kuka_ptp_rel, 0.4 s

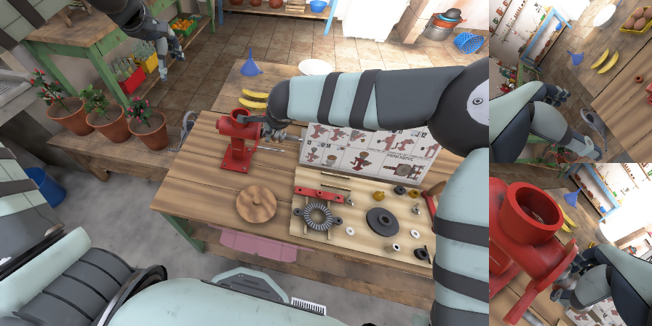R joints 133 -5 50 91 45 -5 8, 551 41 172, 0 7 -100, 100 2 0, 40, tips 12 14 105, 17 67 105, 3 67 105, -11 67 102. L joints 149 42 51 84 68 -19 -50, 557 308 345, 0 0 -100, -100 0 0, 81, tips 13 10 103, 18 -89 104, 3 -89 105, -11 -90 102. Torso joints 684. Base. Camera 127 19 606, 56 13 -82, 23 -97 0

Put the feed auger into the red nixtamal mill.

R: PTP_REL {A1 -0.23, A2 -0.27, A3 -0.12, A4 -0.58, A5 -0.07, A6 -0.23, A7 -0.18}
R: GRIP(43.6)
R: SET_thumb({thumb_x -0.1, thumb_y -9.2, thumb_z 0.7})
R: SET_index({index_x 0.2, index_y 6.8, index_z 0.5})
R: SET_middle({middle_x -0.1, middle_y 4.9, middle_z 0.7})
R: SET_ring({ring_x 0.3, ring_y 4.2, ring_z 0.2})
L: PTP_REL {A1 -0.23, A2 -0.12, A3 -0.08, A4 -0.39, A5 -0.14, A6 -0.11, A7 -0.19}
